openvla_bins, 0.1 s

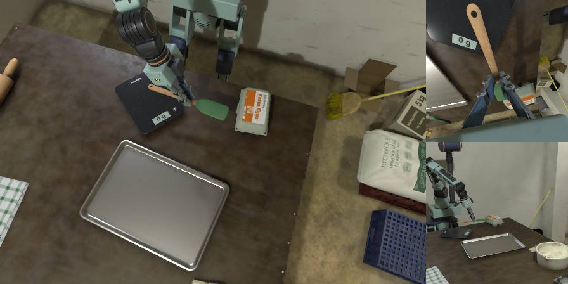R -79 -139 819, 32 42 85, 34 -89 31, 15. Camera 1732, 1 -33 -94

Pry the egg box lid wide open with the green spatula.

129 130 137 128 125 120 0
